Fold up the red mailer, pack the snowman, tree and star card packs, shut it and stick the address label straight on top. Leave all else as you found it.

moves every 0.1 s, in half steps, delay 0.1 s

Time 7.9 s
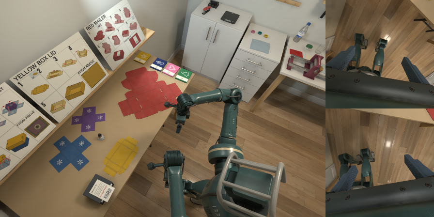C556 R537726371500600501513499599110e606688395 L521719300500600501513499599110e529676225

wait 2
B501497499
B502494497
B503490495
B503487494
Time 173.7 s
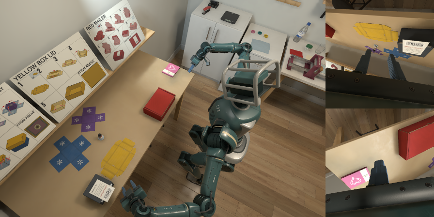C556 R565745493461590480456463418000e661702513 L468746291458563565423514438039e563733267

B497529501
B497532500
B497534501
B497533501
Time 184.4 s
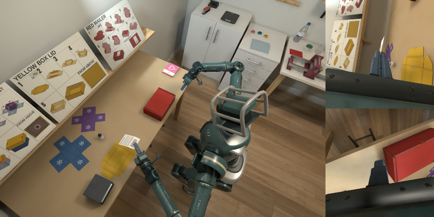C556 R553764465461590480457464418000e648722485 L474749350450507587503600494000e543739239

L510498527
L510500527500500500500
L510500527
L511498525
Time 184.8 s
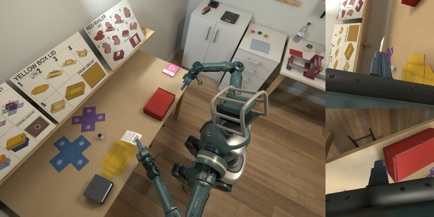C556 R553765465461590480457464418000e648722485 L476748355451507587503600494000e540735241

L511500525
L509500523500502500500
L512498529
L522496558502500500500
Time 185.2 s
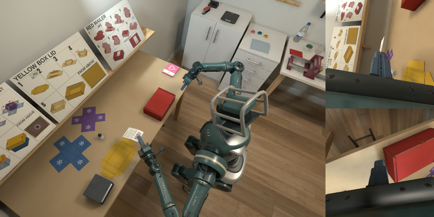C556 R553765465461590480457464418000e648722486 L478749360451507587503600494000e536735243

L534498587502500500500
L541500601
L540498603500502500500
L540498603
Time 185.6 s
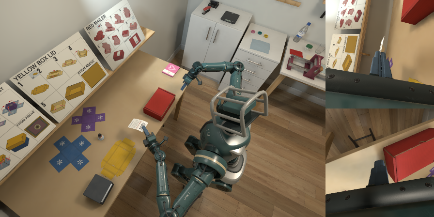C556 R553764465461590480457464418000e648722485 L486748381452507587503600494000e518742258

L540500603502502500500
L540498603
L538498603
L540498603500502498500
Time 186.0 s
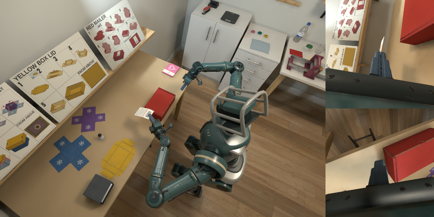C556 R553764465462590480457464418000e648722485 L494748401453507588503600494000e506747275

L538500597
L525500561
L510500521
hold
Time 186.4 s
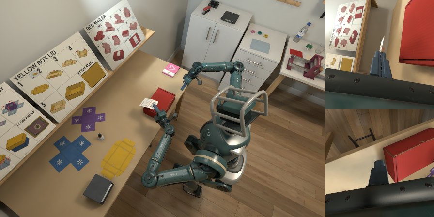C556 R553765465461590480457464418000e648722485 L500748417453507588503600494000e499751298

hold
hold
hold
B500498500
B498493499
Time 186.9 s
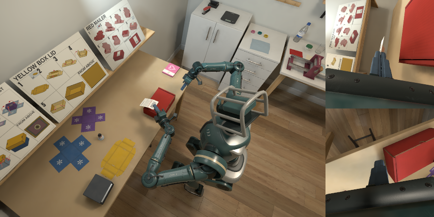C556 R553764465461590480457464418000e648722486 L500748417454507588503600494000e499751298

B496485499
B494478498
B493472498
B492468497
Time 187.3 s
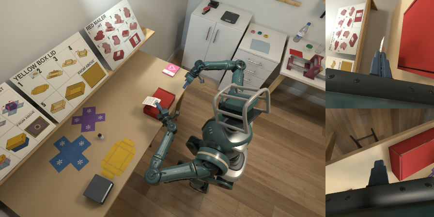C556 R558765471461590481456464418000e652722490 L505748423454507588504600494000e503751302

B491467497
B492469497
L500500500 B493472498
B494476498
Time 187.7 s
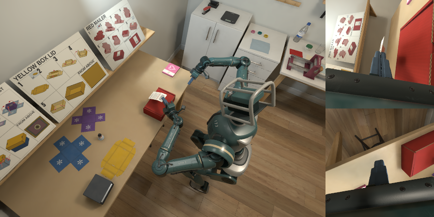C556 R569764482461590481456463418000e663722499 L516748434455507589503600494000e512751313

B495482499
B497490499
hold
hold
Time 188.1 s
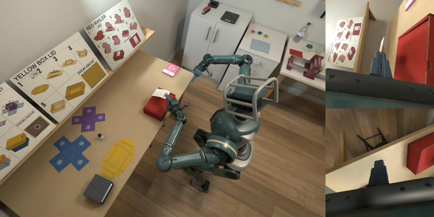C556 R574765487461590481455463418000e669722505 L521748440455507589503600493000e518751320

hold
hold
hold
R459494481 L503520505
R420486464 L504542509
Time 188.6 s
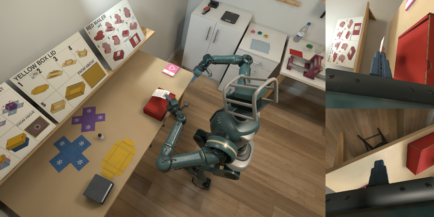C556 R574765487461590481455463418000e669722505 L520748439455507589503600494000e517751320

R401484455 L504552511
R401484455 L506550512
R404484454e397450483 L506544508
R402484453e399458477 L502538502
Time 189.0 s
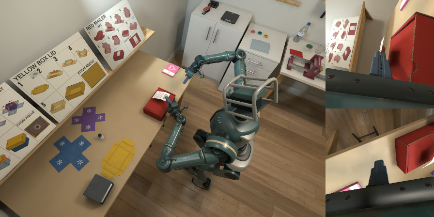C556 R555762478462590481455464418000e649711505 L522758441455507589503600494000e519758322

R401484455500498502500e400466471 L500536500
R401484455 L500534500
R403484456 L500520500
R404484454
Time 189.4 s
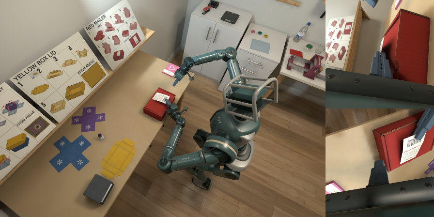C556 R535758469462590480456464418000e627703499 L522766442455507589503600494000e521764321

R406488452
R409496449
R424516438 L500500500
R441538434
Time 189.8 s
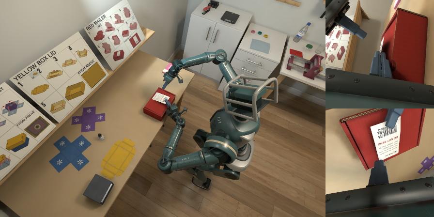C556 R515756459462590480456464418000e608702489 L522767442455507589503600494000e521764321

R467552456
R487558485
R500544500
R502526502
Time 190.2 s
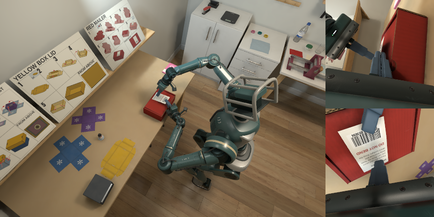C556 R506766449462590481456464418000e598706483 L522767442455507589503600494000e521764321

R502518502
R500518502
hold
hold
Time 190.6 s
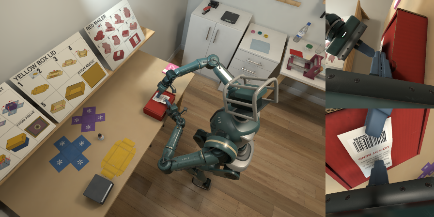C556 R507770450461590480456463418000e598708484 L522767442455507589503600494000e521764321

hold
hold
L498500500
hold
hold
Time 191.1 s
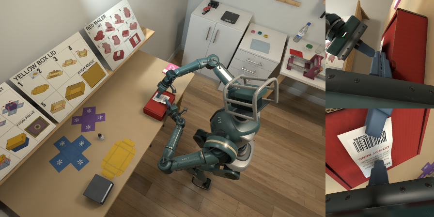C556 R507770450461590480456463418000e598708484 L522767442455507589503600494000e521764321

L498500498500500500512
L498498498
L498496498
L501498494
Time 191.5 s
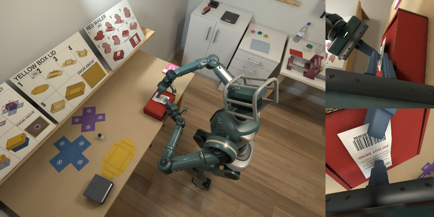C556 R507770450461590480456463418000e598708484 L522766442455507589503600494012e521764321

L510496476
L520498455
L524496446e507492452
L519496443e508486444
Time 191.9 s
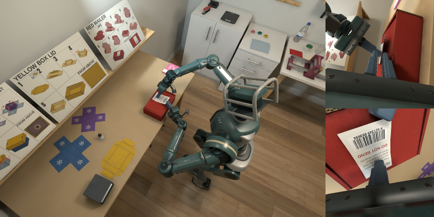C556 R507770450461590480456463418000e598708484 L525765435455507589503600494012e522763316

L494486433e513472423
R500508500 L470478422e522456400
R507492497 L451472417500502502500
R516476493 L443470417
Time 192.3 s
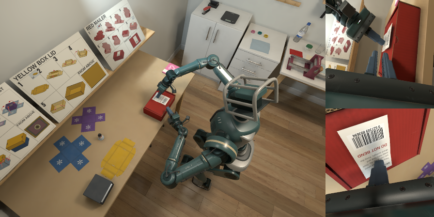C556 R507770450461590480456463418000e598708484 L522762419455507589503600494012e525758301

R533476483e522470503 L441468417
R546492476 L441468417498500500500
R537510482 L441470417
R518518492 L445472424
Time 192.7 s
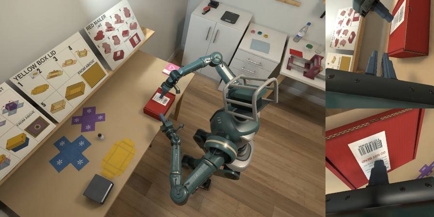C556 R514767446461590481456463418000e602703485 L509755401455507589503600493012e536745279

R507522497 L463484453
R505518497
R514494493 L498500500
R528476486502500498500
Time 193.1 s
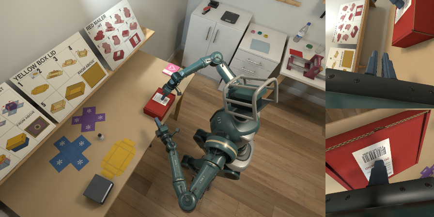C556 R517770444461590480456463418000e604702486 L503752393455507589504600494012e545739271

R537482482
R539504480
R525522487
R510526494
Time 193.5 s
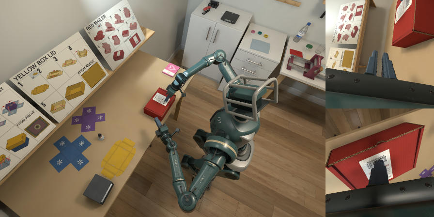C556 R524769441461590481456464418000e607699487 L503752393455507589503600494012e545739271

R500518498
hold
hold
R502466500500500500540 L494490492500500500540
R505424503500500500540 L489480483500500500540
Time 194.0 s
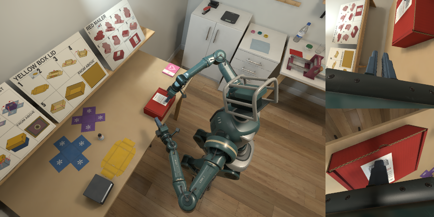C556 R524770441461590481456464418000e607700487 L503752393455507589503600494012e545739271

R518404520500498500540 L491474477500500500540
R534420542498498500540 L490476479500500500540
R549444564498500500540e569490532 L488476481500500500540
R560464573500500500540 L488476481500500502540
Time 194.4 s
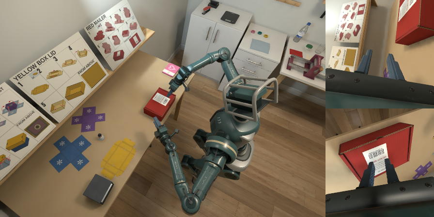C556 R528754445461590481457464418029e615696490 L501747389455507589503600494040e548737268

R563474578500500498540 L488476479
R564476580500500498533 L490478481
R564474580 L494486488
R564474578
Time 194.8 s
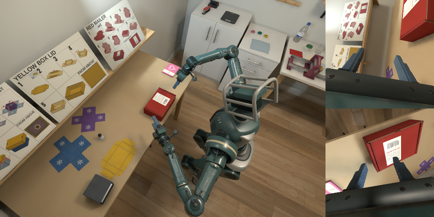C556 R541747461461590481456464418065e632697498 L499742385455507589503600494076e552735266

R563476578
R558478572e565520512
R537486547
R513494517
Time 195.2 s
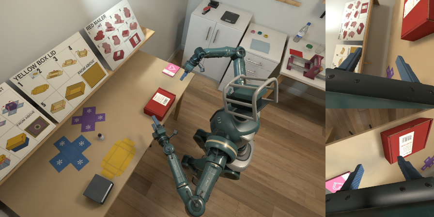C556 R554742478461590481457464418080e648703502 L498742384455507589503600494080e552734265

hold
hold
hold
hold
hold
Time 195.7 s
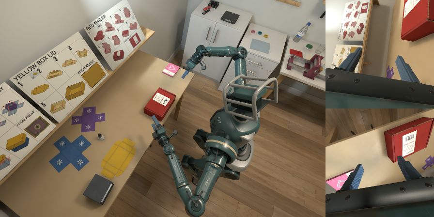C556 R555741480461590481456464418080e649703502 L498742384455507589503600494080e552734265

R502500498
hold
R500500500
hold
hold
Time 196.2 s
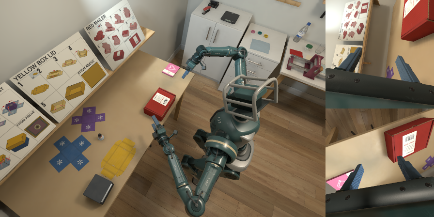C556 R556741480461590481456464418080e650703502 L498742384455507589503600494080e552734265

hold
hold
hold
hold
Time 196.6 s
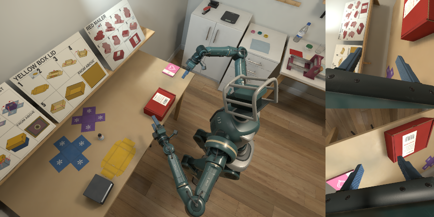C556 R556741480461590481456464418080e649703502 L498742384455507589503600494080e552734265

hold
hold
hold
hold
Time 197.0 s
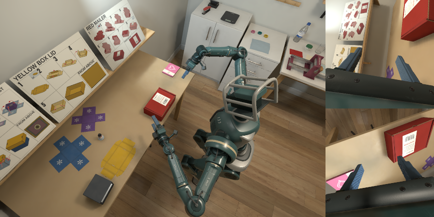C556 R556741480461590481456464418080e649703502 L498742384455507589503600494080e552734265

done
